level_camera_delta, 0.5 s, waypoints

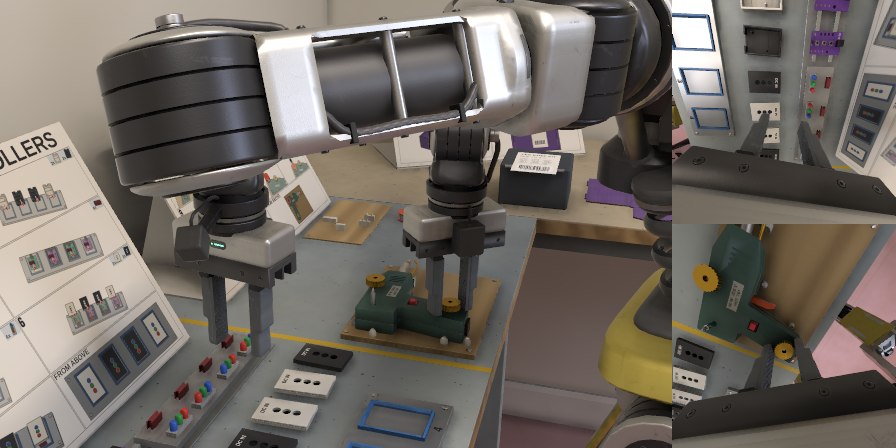R 135 442 882, -1 100 0, 94 0 34, 30. L -98 394 711, 0 100 0, -87 0 50, 41. Base. Camera 495, 0 36 93, 100 1 0

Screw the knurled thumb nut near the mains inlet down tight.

R500499500500373499500 L500500500 B500500500
